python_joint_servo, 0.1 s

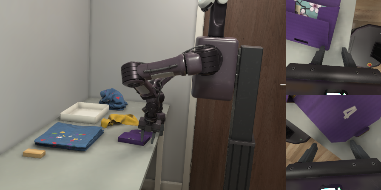R joints 67 63 -104 108 -60 -20 78, 357 -286 12, -1 -2 -100, 80 -61 0, 86. L joints 77 9 -115 100 -53 -24 90, 355 -60 34, 13 -19 -97, -99 -10 -12, 44. Torso joints 782. Base. Camera -5 1553 636, 23 -95 -21, -97 -25 5
right.servo_j([1.165, 1.094, -1.819, 1.876, -1.046, -0.357, 1.364])
right.gripper.move(0.086)
left.servo_j([1.346, 0.165, -2.007, 1.740, -0.921, -0.423, 1.573])
left.gripper.move(0.044)
torso.move(0.782)
base.move(0.000, 0.000, 0.000)

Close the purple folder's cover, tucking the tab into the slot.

right.servo_j([1.159, 1.067, -1.816, 1.867, -1.052, -0.355, 1.380])
left.servo_j([1.335, 0.166, -2.014, 1.717, -0.915, -0.401, 1.560])
torso.move(0.781)
